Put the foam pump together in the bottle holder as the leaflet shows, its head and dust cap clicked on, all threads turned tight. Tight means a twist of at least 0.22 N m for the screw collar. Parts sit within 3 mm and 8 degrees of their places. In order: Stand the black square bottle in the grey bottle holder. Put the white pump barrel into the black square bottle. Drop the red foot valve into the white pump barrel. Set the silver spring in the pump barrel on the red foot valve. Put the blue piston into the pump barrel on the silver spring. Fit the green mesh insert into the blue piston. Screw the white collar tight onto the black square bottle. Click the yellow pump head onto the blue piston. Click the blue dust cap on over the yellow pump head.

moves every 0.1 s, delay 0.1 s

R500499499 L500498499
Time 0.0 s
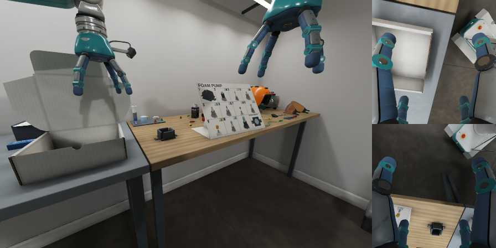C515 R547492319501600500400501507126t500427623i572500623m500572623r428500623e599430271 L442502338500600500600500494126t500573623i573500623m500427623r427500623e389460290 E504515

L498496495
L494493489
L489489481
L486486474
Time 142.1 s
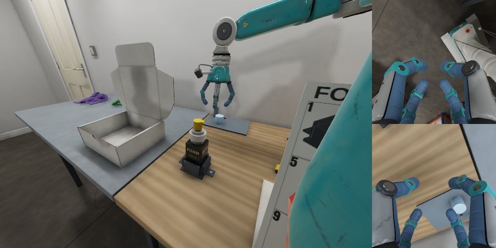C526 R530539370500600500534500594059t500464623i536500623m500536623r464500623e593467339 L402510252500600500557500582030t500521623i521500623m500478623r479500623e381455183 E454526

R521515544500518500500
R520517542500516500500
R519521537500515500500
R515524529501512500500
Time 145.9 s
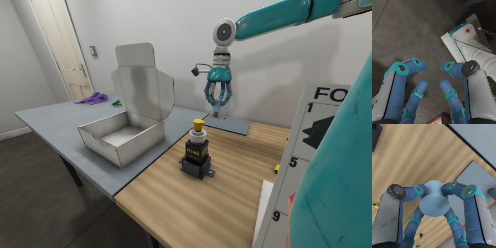C526 R526534364499600500564500577036t500477623i523500623m500527623r474500623e593465339 L402511252500600500557500582030t500521623i521500623m500478623r479500623e381455183 E454526

R480478455499498501500
R480478456
R480478456499498500500
R480478456499498501500
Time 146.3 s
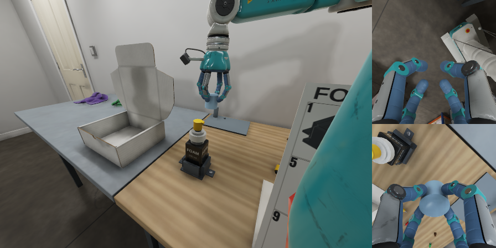C526 R517525345499600499562501579036t500477623i523500623m500527623r474500623e590464340 L402510252500600500557500582030t500521623i521500623m500478623r479500623e381455183 E454526

R480480455e480502510
R480485457500499500500e474502512
R483496464499498500500e474506511
R487506471e477511509
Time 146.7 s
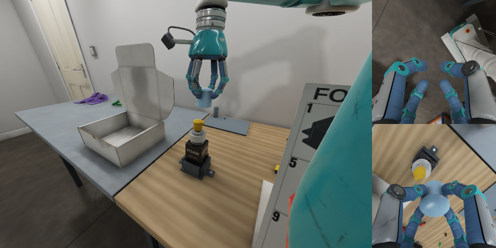C526 R509519327498600499560502580036t500477623i523500623m500527623r474500623e580465345 L402510252500600500557500582030t500521623i521500623m500478623r479500623e381455183 E454526

R493512483e485513506
R498514493
R500510498
hold
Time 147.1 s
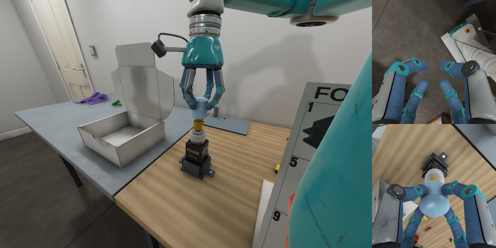C526 R507525322498600498560502580036t500477623i523500623m500527623r474500623e576469347 L402510252500600500557500582030t500521623i521500623m500478623r479500623e381455183 E454526

hold
hold
R502499500501500501500
R502500499
R502502499
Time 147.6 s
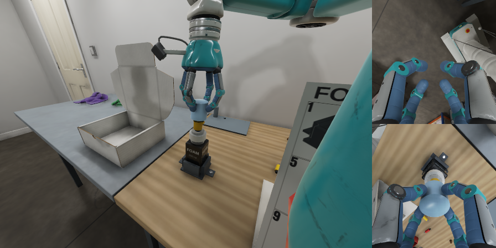C526 R507525323497600499560502580036t500477623i523500623m500527623r474500623e577469346 L402510252500600500557500582030t500521623i521500623m500478623r479500623e381455183 E454526

R501504499
R501507500
R500509500
R499510500
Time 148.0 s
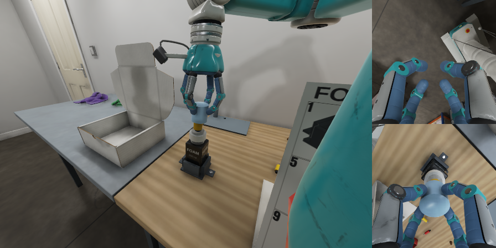C526 R507527322497600499560502580036t500477623i523500623m500527623r474500623e577470346 L402510252500600500557500582030t500521623i521500623m500478623r479500623e381455183 E454526

R499511500
R499510500
R500507500
R500504500
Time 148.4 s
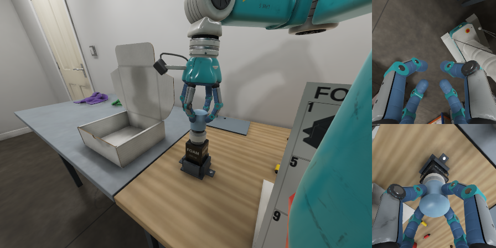C526 R507532323497600499560502580036t500477623i524500623m500527623r474500623e576473347 L402510252500600500557500582030t500521623i521500623m500478623r479500623e381455183 E454526

R500503499
R501503499
R501502500
R501502500
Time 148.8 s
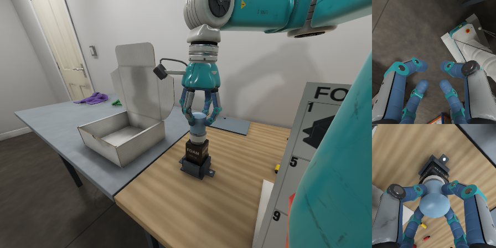C526 R506534323497600499560502580036t500477623i524500623m500527623r474500623e576475347 L402510252500600500557500582030t500521623i521500623m500478623r479500623e381455183 E454526

hold
hold
R501498499
R501496499
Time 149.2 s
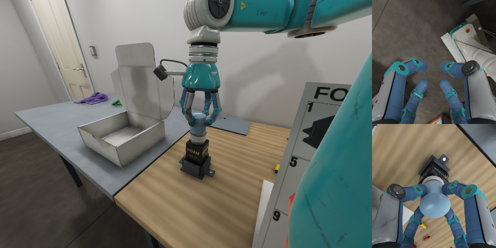C526 R507535323497600499560502580036t500477623i524500623m500527623r474500622e576475347 L402510252500600500557500582030t500521623i521500623m500478623r479500623e381455183 E454526

R501496500
hold
hold
hold
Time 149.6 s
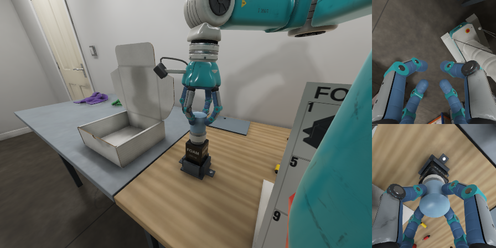C526 R507534323497600499560502580036t500477623i524500623m500527623r474500623e576474347 L402510252500600500557500582030t500521623i521500623m500478623r479500623e381455183 E454526

R501499498501500501500
R502499498502500502500
R502500499
R501501500
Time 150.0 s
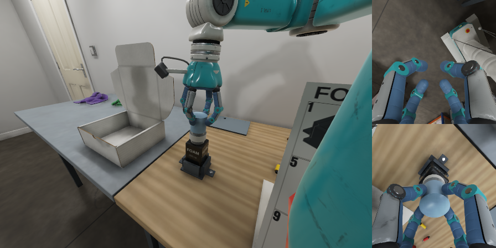C526 R507534323496600501560502580036t500477623i524500623m500527623r474500623e577474347 L402510252500600500557500582030t500521623i521500623m500478623r479500623e381455183 E454526

R500501500
hold
hold
R499499499
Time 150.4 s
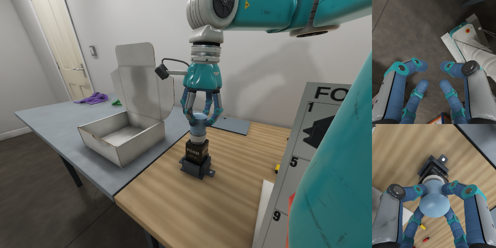C526 R507534323495600501560502580036t500477623i524500623m500527623r474500623e577474347 L402510252500600500557500582030t500521623i521500623m500478623r479500623e381455183 E454526

R500499498
hold
Ri491500496r508500498
R502498499
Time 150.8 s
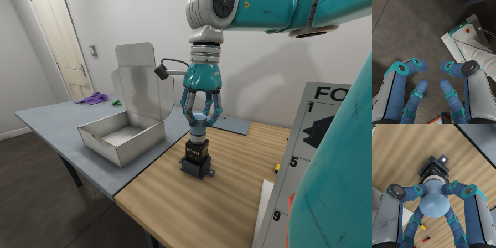C526 R507535322495600501560502580036t500477623i524500623m500527623r474500623e577474347 L402510252500600500557500582030t500521623i521500623m500478623r479500623e381455183 E454526

R501499500
hold
R500501500
R500502500
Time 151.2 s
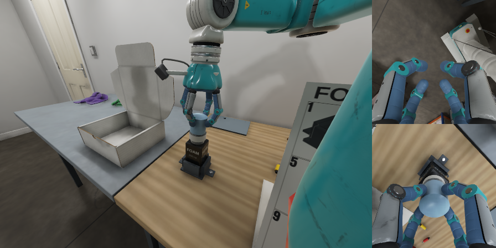C526 R507535322495600501560502580036t500477623i524500622m500527623r473500623e577474347 L402510252500600500557500582030t500521623i521500623m500478623r479500623e381455183 E454526

hold
hold
R501499499t500504499i494500498m500493498r506500499
Rt500501499i498500499m500498499r502500499
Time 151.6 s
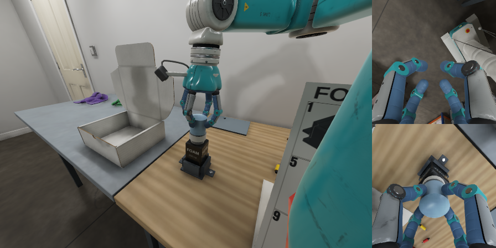C526 R507535323496600501560502580036t500477623i524500622m500527623r474500623e577475347 L402510252500600500557500582030t500521623i521500623m500478623r479500623e381455183 E454526

R501500500t500499500i501500500m500501500r499500500
R501502500t500498500i502500500m500502500r498500500
R501507500499500498500t500497500i503500500m500503500r497500500
R501513500499500496500t500496500i504500500m500504500r495500500
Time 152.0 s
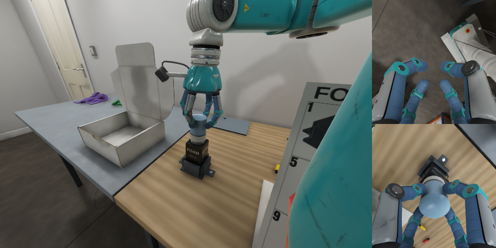C526 R507536323496600501560502580040t500475623i526500623m500528623r472500623e577475347 L402510252500600500557500582030t500521623i521500623m500478623r479500623e381455183 E454526

R501519501t500489500i510500500m500509500r491500500
R501522500500500498500m500507500r493500500
R501524499
R500524499
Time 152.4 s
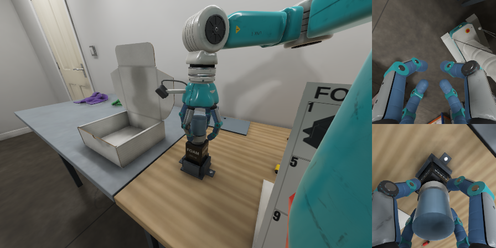C526 R507545323501600500560500580058t500465623i534500623m500536623r464500623e575480347 L402510252500600500557500582030t500521623i521500623m500478623r479500623e381455183 E454526

R500518500
R500512500
R500508499
R501508499i501500500
